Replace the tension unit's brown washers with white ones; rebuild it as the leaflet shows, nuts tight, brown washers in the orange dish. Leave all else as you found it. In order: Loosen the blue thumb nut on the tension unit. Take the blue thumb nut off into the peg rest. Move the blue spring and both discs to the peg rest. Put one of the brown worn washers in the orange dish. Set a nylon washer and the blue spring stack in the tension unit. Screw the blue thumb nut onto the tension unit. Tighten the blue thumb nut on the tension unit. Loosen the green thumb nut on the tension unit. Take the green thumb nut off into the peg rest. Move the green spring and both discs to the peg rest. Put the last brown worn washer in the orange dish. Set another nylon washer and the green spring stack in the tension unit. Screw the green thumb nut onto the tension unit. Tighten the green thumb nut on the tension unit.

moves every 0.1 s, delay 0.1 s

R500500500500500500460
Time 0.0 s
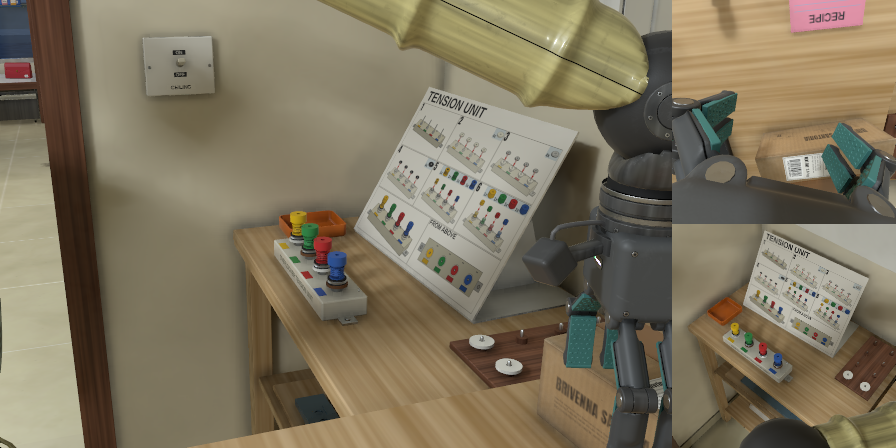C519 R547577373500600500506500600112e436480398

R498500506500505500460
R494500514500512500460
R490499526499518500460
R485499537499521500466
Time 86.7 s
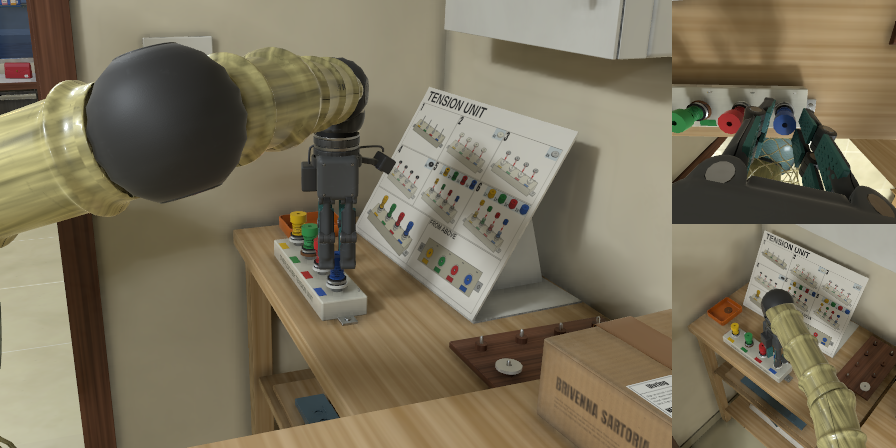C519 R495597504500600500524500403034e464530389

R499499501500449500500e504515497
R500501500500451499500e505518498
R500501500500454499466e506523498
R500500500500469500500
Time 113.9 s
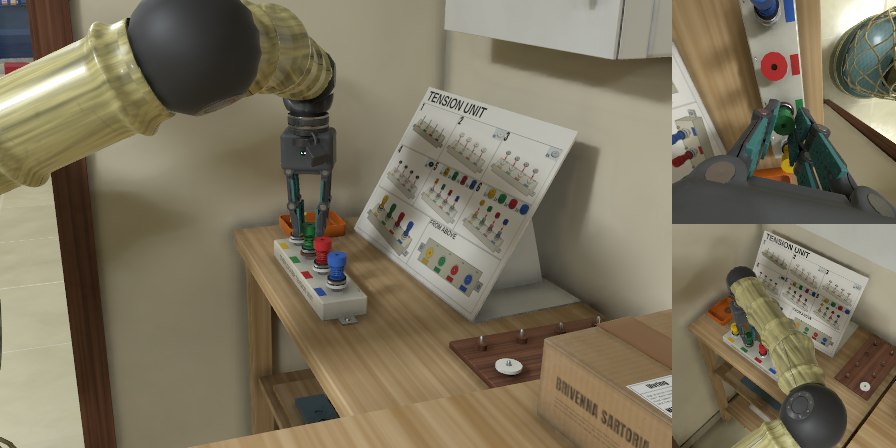C519 R485597535500600500400500492023e464518419

R500500501500448500500e509523495
R500500501500448500500
R500500501500448500500e507519497
R500500501500448500500e507521497
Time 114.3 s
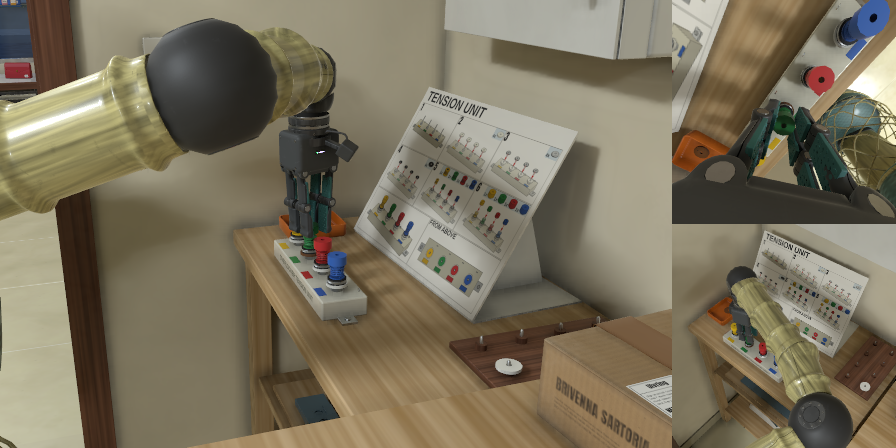C519 R485597535500600500436500423023e468527417

R500500501500449500500e506519497
R500500501500448500500
R500500501500448500500e505517498
R499500500500448500500
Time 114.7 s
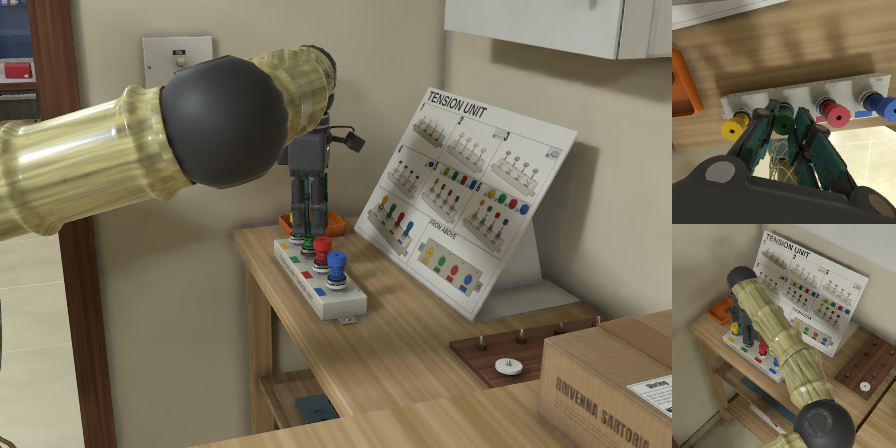C519 R485596536500600500509500400023e470534417

R500500500500451500500e504515499
R500498500500468500500
R499497501500488500500
hold
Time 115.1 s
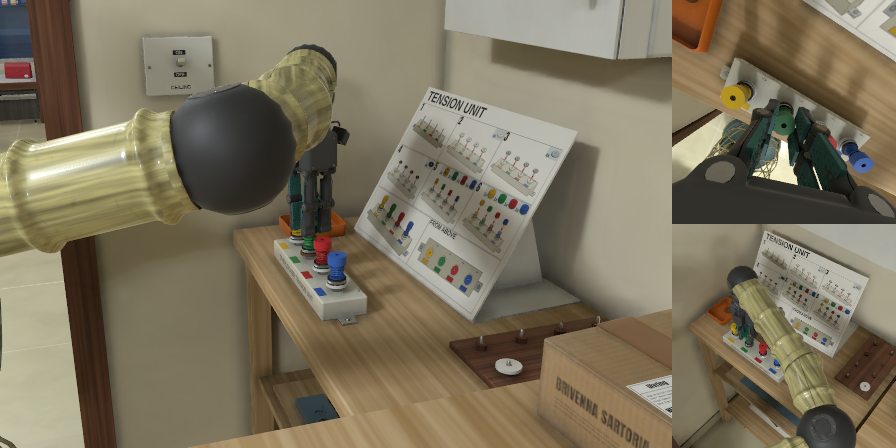C519 R485596536500600500554500416023e471538416

hold
R500500500
hold
R500499500
R500492500
R500485499500502500500
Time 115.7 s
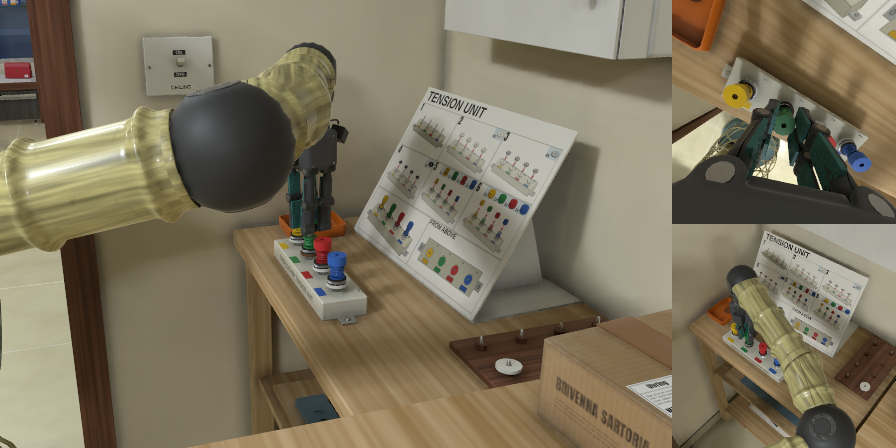C519 R485595536500600500554500416023e471537416

R505482493500515500500e497490495
R512485486500531500500e496488489
R521492476500543500500e495488480
R528498467500549500500e494489474
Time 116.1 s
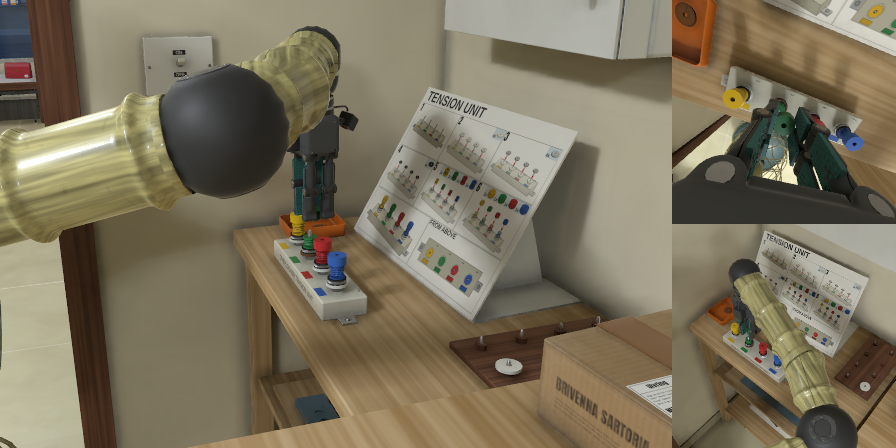C519 R490589530500600500515500401023e469532411

R532503462500552500500e494492471
R534506461500552500500e494493472
R534507461500552500500e493492473
R533507461500552500500e493494475
